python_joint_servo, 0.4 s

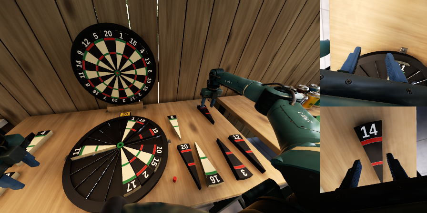R joints 85 54 -86 48 -92 88 7, 544 -516 867, 0 0 -100, -22 -98 0, 54. L joints 107 70 -107 118 -85 87 129, 387 306 915, 0 -1 -100, 99 -14 0, 52. Torso joints 330. Base. Camera 111 -30 1274, 76 -28 -58, -34 -94 0
right.servo_j([1.481, 0.939, -1.507, 0.843, -1.605, 1.531, 0.123])
right.gripper.move(0.054)
left.servo_j([1.874, 1.223, -1.860, 2.063, -1.476, 1.517, 2.255])
left.gripper.move(0.052)
torso.move(0.330)
base.move(0.000, 0.000, 0.000)

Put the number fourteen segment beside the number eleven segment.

right.servo_j([1.479, 0.935, -1.509, 0.836, -1.608, 1.527, 0.121])
left.servo_j([1.881, 1.381, -1.840, 2.020, -1.500, 1.582, 2.065])
